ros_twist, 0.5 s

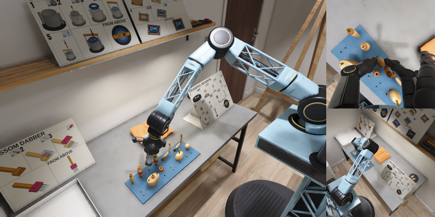R 537 598 95, 22 18 -96, 77 -64 5, 13, tips 0 -19 175, 30 110 169, 0 17 177, -30 112 167. Base. Camera -64 919 880, 66 -49 -57, -63 -78 -6

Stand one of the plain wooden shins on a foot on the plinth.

twist: {linear: {x: 0.154, y: -0.141, z: 0.100}, angular: {x: 0.00, y: 0.00, z: -0.21}}
gripper: {position: 0.000}
thumb: {thumb_x: 0.000, thumb_y: 0.000, thumb_z: 0.000}
index: {index_x: 0.000, index_y: -0.009, index_z: 0.006}
middle: {middle_x: 0.000, middle_y: 0.000, middle_z: 0.000}
ring: {ring_x: 0.000, ring_y: -0.018, ring_z: 0.010}
cmd_vel: {linear: {x: 0.000, y: 0.000}, angular: {z: 0.000}}
